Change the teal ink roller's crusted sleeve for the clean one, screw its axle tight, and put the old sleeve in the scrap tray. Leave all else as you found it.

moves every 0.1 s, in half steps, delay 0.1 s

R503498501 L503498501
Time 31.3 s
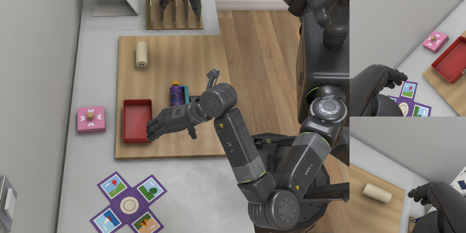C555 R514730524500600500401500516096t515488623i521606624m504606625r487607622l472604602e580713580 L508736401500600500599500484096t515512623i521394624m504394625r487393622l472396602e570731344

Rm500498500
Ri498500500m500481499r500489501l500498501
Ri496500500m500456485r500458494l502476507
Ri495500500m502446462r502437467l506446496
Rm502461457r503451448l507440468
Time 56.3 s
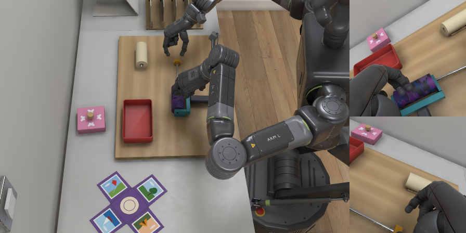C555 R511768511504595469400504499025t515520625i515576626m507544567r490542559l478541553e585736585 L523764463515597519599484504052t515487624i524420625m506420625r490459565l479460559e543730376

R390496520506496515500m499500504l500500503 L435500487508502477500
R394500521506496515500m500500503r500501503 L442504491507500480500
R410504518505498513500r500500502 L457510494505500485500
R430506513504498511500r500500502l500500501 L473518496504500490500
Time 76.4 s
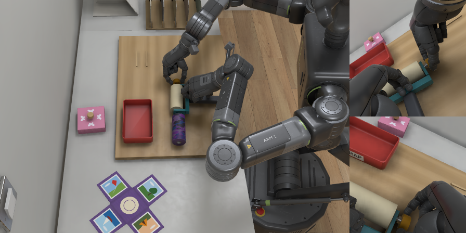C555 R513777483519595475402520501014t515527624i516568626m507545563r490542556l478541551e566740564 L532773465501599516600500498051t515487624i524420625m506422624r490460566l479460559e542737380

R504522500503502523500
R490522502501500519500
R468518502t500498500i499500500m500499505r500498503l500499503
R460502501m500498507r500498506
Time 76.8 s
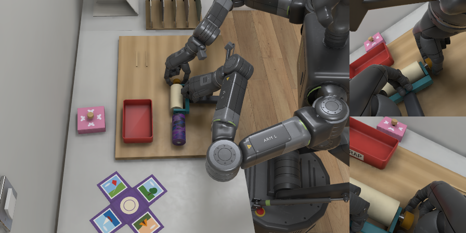C555 R514781483506597476400507502018t515525624i516571625m507545563r490542556l478541551e568743567 L532773465501599516600500498051t515487624i524420625m506421624r490460566l479460559e542737380

R470484501m500499507
R479466502t501505500m500500505r500500504l500500502
R477454503t502510499r500500502
R494456502t502513499r500500502l500500502
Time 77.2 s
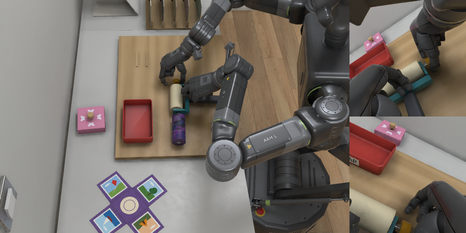C555 R509778483505597476400505501029t514513625i515570625m507543571r490540562l478540555e567741565 L532773465501599516600500498052t515487624i524420625m506420624r490460566l479460559e542737380

R533468502t502516499 Lm500484505
R566492499t501514498 Lm500485505
R575510500t500502500r500500501l501500501
R554526500t499496500m500500501
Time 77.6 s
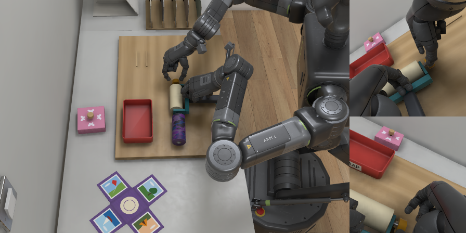C555 R514773484504597475400505501014t516527624i515570625m507543572r490540564l478540556e568739567 L532773465501599516600500498052t515487624i524420625m507421624r490460566l479460559e542737380

R523538499m500500502r500500501l500500501 Lm499485505
R500550500i500490500r500500501l500499501
R489556500502500493500t500498500i500484499
R471550498i500480499
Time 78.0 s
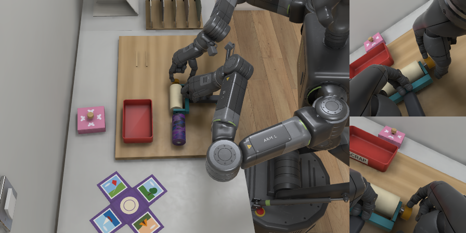C555 R519776484501597475400502502025t515524624i515585626m507543574r490540565l478540558e570741569 L532773465501599516600500498052t515487624i524420625m507421624r490460566l479460559e542737380

R442522499i501476498l501500501
R435496500i502483498
R453480501i501492499
R474464500i500503501 Lm499486505
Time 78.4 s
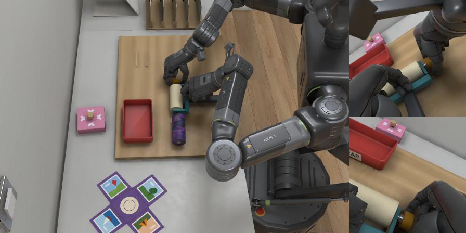C555 R511782484505597475400505502016t515522624i516563624m507543574r490540566l479539559e568743566 L532773465500599516600500498052t515487624i524420625m506421624r490460566l479460559e542737380

R477454501t501506500i499509501
R496456501t501510500i499509501
R535470501t501514499
R566492499t501513498
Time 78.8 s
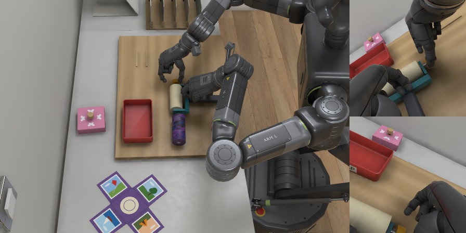C555 R509774484504597475400505501022t515520625i515570625m507543574r490540566l479540559e567739566 L532773465500599516600500498052t515487624i524420625m506420624r490460566l479460559e542737380

R575510500t500502499 Lm500487506
R553524498t500498500
R523538499t499496501
R500550500i501489499
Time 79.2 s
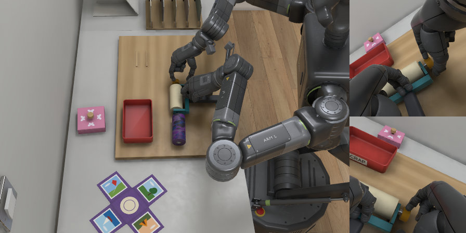C555 R519774484502597475400503502022t515525624i515580626m507543574r490540566l479540559e569739569 L532773465500599516600500498051t515487624i524420625m506421624r490460566l479460559e542737380

R487556501i501484499
R471548498i500479499 Lm499486505
R442522499i500476498
R435496500i501483498 Lm499484505
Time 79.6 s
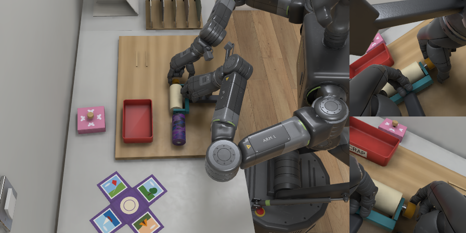C555 R517781484504597475400504502023t515522625i515577626m507543574r490540566l479540559e570743568 L532773465500599516600500498051t515487624i524420625m506423624r490460566l479460559e542737380

R453480501 L506532498
R476464499i500503501
R478454500t501506499i499509501
R496456501t502510499i499509501
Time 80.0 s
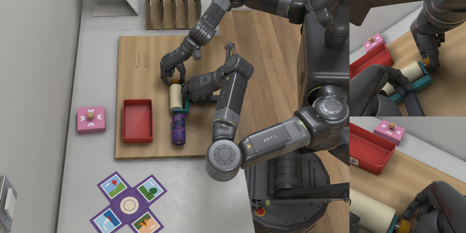C555 R509779484505597476400506501023t513515625i516561624m507543574r490540566l479540559e567741565 L532773465500599516600500498052t515487624i524420625m506421624r490460566l479460559e542737380

R533470502t503514498
R566492499t502512498
R575510500t500502500i500501500
R554524500t499497501
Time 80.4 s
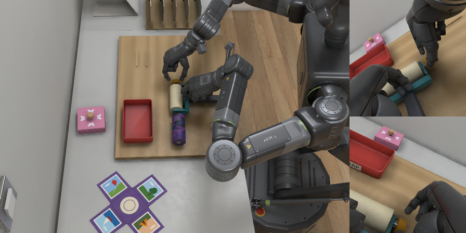C555 R514773484504597475400505502016t516526624i515570625m507543574r490540566l479540559e568738567 L532773465500599516600500498052t515487624i524420625m506421624r490460566l479460559e542737380

R523538499
R500550500i501489499
R487556501i501483499
R470548499i501478499
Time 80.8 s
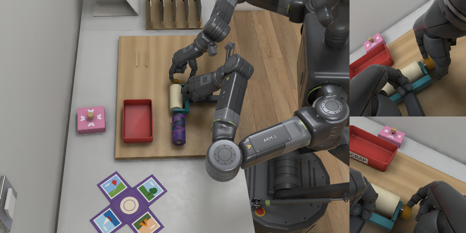C555 R519776484501597475400502502027t515523624i515586625m507543574r490540566l479540559e570740569 L532773465500599516600500498052t515487624i524420625m506421624r490460566l479460559e542737380

R442524499i501476498
R435496500i501483498 Lm499484505
R454480499
R474464500i499502501
